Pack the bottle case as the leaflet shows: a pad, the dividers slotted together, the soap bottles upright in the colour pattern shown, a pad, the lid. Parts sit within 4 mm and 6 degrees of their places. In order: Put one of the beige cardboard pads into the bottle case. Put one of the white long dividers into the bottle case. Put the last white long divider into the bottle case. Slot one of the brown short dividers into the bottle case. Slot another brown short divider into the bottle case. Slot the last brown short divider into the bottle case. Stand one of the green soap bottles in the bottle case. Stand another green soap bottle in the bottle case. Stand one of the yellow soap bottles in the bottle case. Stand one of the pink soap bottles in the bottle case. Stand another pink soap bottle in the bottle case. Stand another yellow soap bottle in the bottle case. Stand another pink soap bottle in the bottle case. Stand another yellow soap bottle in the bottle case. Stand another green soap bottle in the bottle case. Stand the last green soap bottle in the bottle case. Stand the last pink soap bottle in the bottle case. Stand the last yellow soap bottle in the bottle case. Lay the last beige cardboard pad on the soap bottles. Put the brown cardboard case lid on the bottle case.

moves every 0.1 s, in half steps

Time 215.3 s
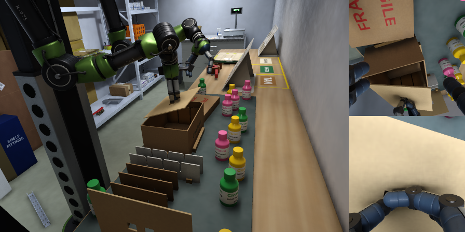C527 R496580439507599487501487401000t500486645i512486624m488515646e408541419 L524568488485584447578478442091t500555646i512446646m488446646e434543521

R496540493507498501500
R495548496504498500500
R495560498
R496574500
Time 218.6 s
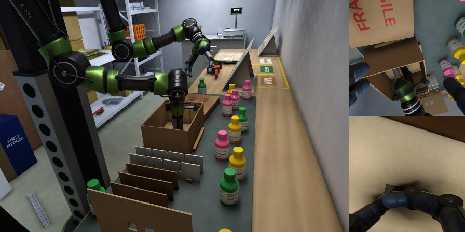C527 R496616439496600494503494400004t500481646i512485623m488518647e415539419 L524568488485584447578478442091t500555646i512446646m488446646e434543521

R497436499t500504499i500529523m500497499
R497408499t500503500i500528520m500497500
R497398499t500503499i500514508m500497499
R497394499499498498500t500500501i500507502m500499500
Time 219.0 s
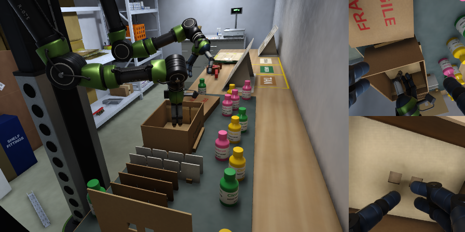C527 R496601439497600494503494400013t500484645i512513646m488515646e413539418 L524568488485584447578478442091t500555646i512446646m488446646e434543521

R496398498499494494500i500503501
R490418487491480475500t500499500
R483440475483462457500
R474458462474446446500
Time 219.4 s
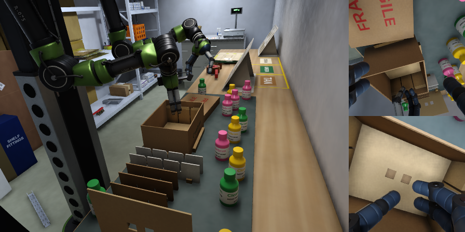C527 R496588437510599490513488401015t500483645i512515647m488515646e406541418 L524568488485584447578478442091t500555646i512446646m488446646e434543521

R471466452467436443500
R471474445460428447500
R473478440456424451500
R473484437450418460500
